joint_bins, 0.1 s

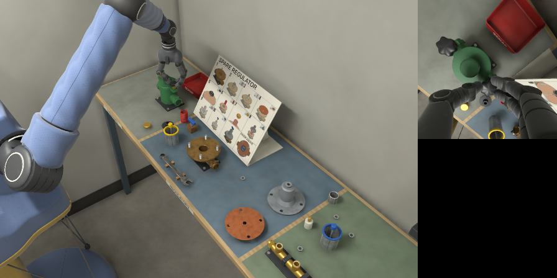R joints 134 0 -147 91 -34 43 -122, 840 15 152, 1 0 -100, 53 -85 1, 18, tips 0 -20 175, 15 16 176, -15 24 177. Torso joints 566. Base. Camera -140 -1196 1233, 51 52 -68, 69 -72 -2

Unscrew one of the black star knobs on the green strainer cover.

128 128 128 128 127 128 103 6 128 128 128 128 128 128 128 128 128 128 128 128 128
